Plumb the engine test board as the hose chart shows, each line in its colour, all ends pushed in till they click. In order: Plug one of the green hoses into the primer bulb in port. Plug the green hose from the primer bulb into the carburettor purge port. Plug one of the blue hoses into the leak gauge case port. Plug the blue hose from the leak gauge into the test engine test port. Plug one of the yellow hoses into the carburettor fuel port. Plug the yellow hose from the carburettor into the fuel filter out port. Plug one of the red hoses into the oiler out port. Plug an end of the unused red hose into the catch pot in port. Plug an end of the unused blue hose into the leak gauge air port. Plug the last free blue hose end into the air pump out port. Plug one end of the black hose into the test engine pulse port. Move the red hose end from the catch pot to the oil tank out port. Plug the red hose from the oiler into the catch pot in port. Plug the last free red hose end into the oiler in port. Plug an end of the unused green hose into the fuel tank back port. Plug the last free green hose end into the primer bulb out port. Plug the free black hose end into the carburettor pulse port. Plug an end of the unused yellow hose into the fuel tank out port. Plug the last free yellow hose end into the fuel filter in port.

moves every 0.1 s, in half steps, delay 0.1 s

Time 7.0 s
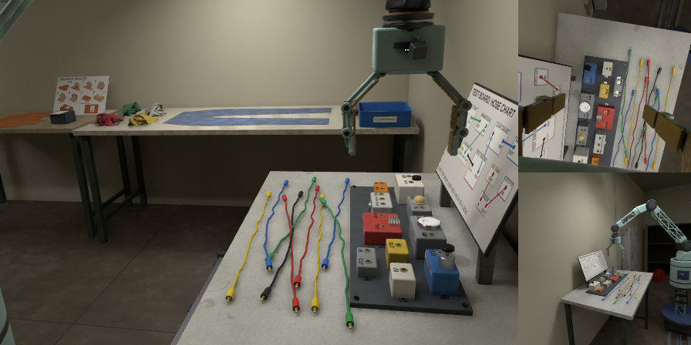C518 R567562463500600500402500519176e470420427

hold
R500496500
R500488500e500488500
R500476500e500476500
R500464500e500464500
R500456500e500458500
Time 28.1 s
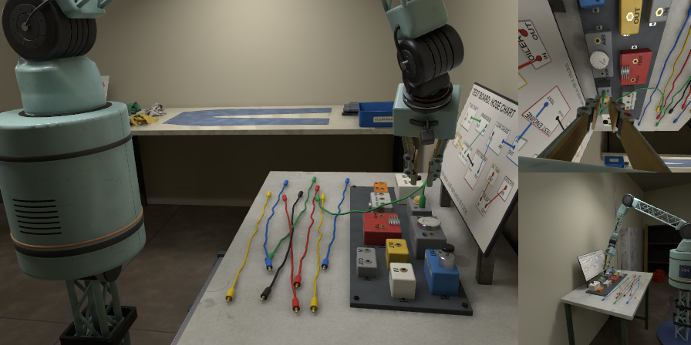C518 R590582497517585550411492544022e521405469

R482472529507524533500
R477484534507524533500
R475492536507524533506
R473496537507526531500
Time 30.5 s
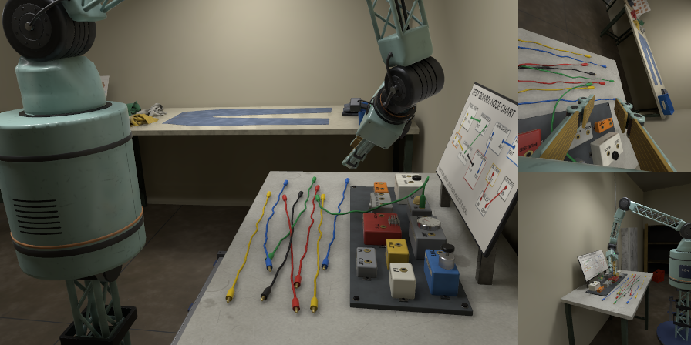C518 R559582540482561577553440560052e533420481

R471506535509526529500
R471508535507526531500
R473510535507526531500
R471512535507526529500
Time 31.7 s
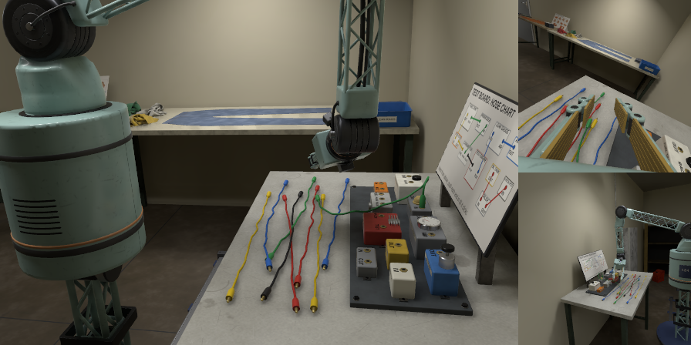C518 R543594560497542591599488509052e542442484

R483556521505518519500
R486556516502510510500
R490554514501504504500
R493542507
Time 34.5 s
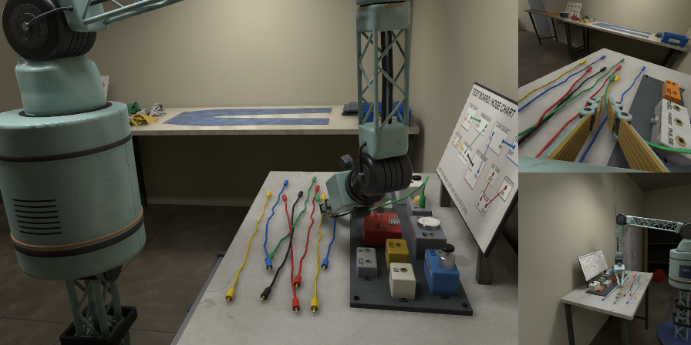C518 R542619531481557580597500523009e543454467

hold
hold
hold
R498504498498500500516
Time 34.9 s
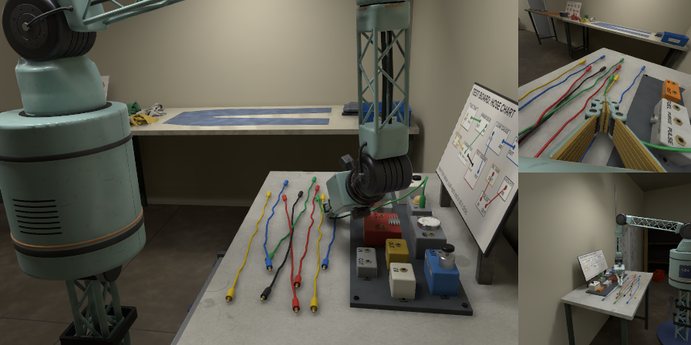C518 R543619531481557580597500523000e543454467

hold
hold
hold
hold
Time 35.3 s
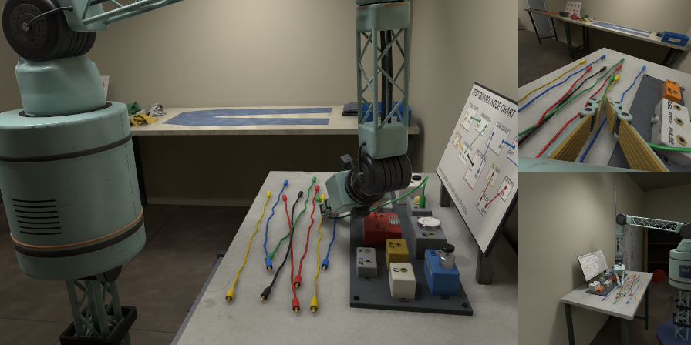C518 R542619531481557580597500523015e543454467

hold
R500504500498500500513
R500496500
R502486500
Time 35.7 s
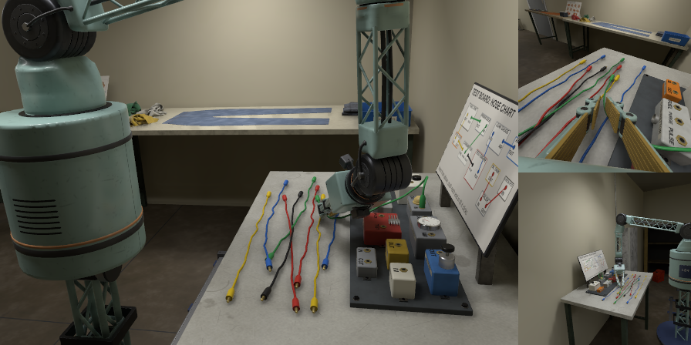C518 R542619531481557580597500523028e543453467

R500468502
R500454502
R500458500
R500472500
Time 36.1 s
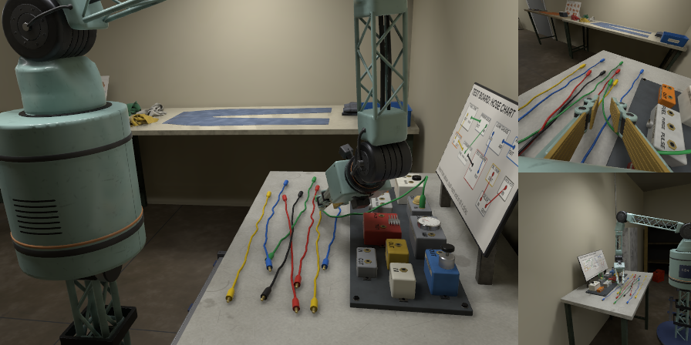C518 R542611531482558579597500523029e541445468

R500488500
hold
hold
hold
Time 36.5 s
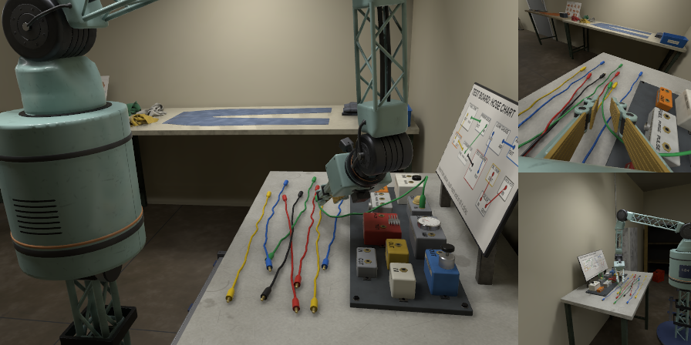C518 R542610531481558579597500523029e540444468

R499502508502504500484
R497502521500506500500
R492504542500512500500
R489506560500518500500
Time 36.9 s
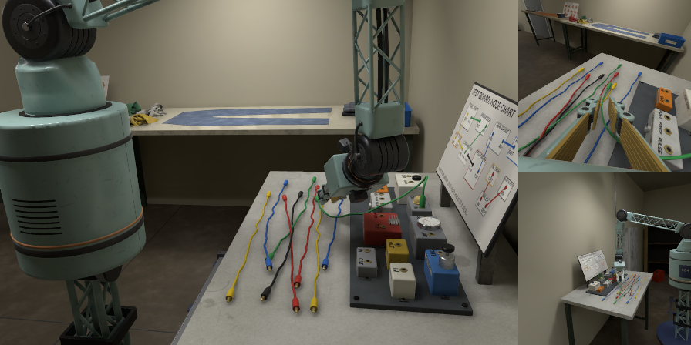C518 R542610535484558580598500519013e541444471

R486510575500522500500
R485510581500524500500
R486514577500522498500
R488520563500518498500
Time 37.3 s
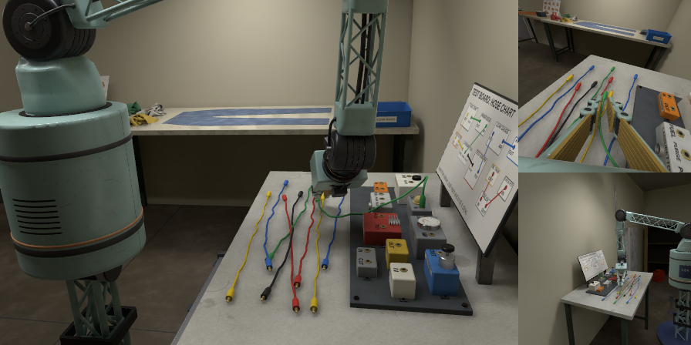C518 R539612551497558581600501504013e543445482

R494526537502512500500
R497528519
R501524504
R500518500
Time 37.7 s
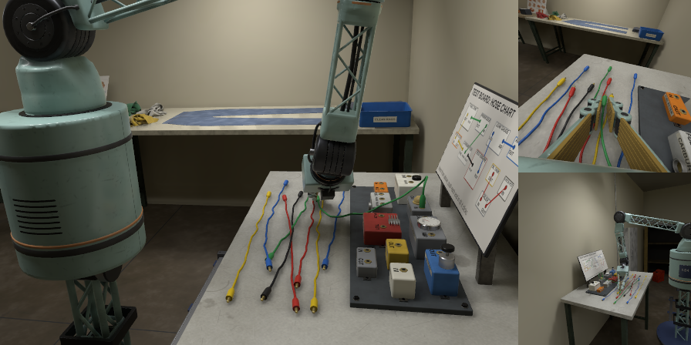C518 R538618557501557582600501499013e545451487

R500510498
hold
R500502500
R500502500498500500487
